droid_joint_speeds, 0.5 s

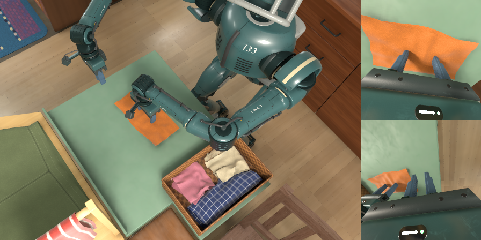R joints 100 52 -102 86 -71 79 32, 518 -261 81, 0 26 -97, -1 -97 -26, 20. L joints 88 2 -93 78 89 -86 81, 448 -67 21, -1 0 -100, 9 -100 0, 62. Torso joints 246. Base. Camera 734 437 1212, -28 -31 -91, -79 61 4

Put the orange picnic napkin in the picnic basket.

[0.00, 0.00, 0.00, -0.01, 0.00, 0.00, -0.01, 0.82, -0.05, -0.01, -0.03, -0.02, -0.04, 0.04, -0.01, 0.44, 0.000, 0.000, 0.000, 0.000]
